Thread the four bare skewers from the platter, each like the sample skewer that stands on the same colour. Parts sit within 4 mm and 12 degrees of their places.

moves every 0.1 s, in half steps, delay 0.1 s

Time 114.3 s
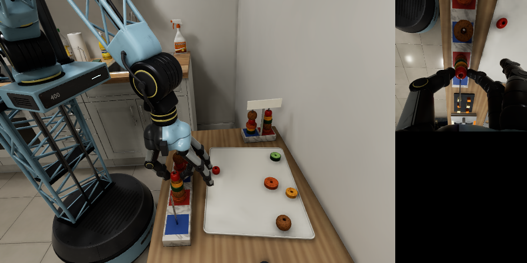C534 R481606347500600501600500500023t500475675i530595676m500522677r470595676e413449379

R500506500t500499500m500501500
hold
Rt500499500
Rt500499500m500501500
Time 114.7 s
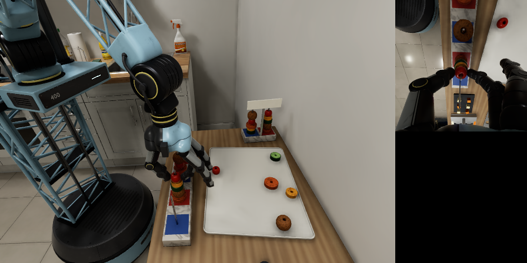C534 R481607347500600500600500500026t500474675i530595676m500524678r470595676e414450379

R500496500t500497500m500503500
R503482502500506500500t500493500i500510495m500508500r500510495
R513466506503512499500t500489500i500517491m500510500r500519490
R541458522506522499500t500488500i500517490m500512500r500522486
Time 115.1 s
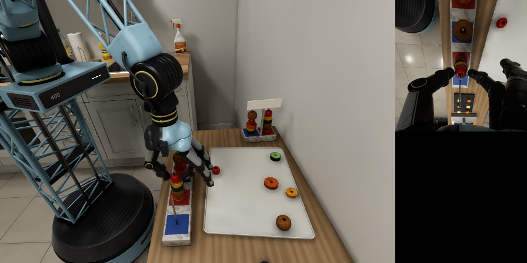C534 R481605347500600501600500497036t500470675i530600674m500528678r470600674e413448380

R568462535507532500500i500516489
R587482546510536499500i500513491
R592500549510538499500i500509493r500506495
R590514545509538497500i500506495
